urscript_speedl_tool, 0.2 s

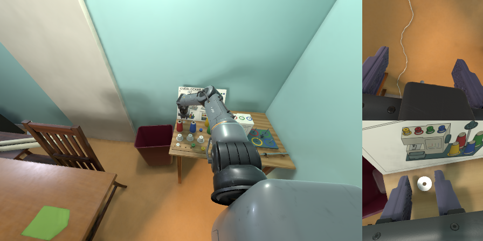R 28 741 814, 5 92 40, 99 0 -13, 35. L -302 789 -54, 0 100 0, 7 0 100, 94. Base. Head -86 44. Camera 799, 0 69 72, 100 0 0

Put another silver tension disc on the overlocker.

speedl(in_tool([-0.004, 0.001, 0.008, 0.00, 0.00, 0.00]), a=5) # right
rq_move(161) # right
speedl(in_tool([0.000, 0.000, 0.000, 0.00, 0.00, 0.00]), a=5) # left
rq_move(0) # left
set_base([0.000, 0.000, 0.00])
set_head([0.00, 0.00])
